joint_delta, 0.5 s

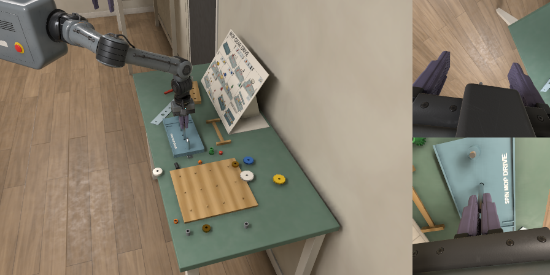R joints 73 121 -103 99 -61 4 26, 106 -691 106, 0 0 -100, -66 75 0, 9. L joints 124 4 -114 76 -78 38 159, 530 20 372, 0 0 -100, 0 -100 0, 94. Torso joints 607. Base. Camera -939 -1300 1067, 69 33 -65, 43 -90 0

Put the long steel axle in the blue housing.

R502491480493518498501491 B500500500
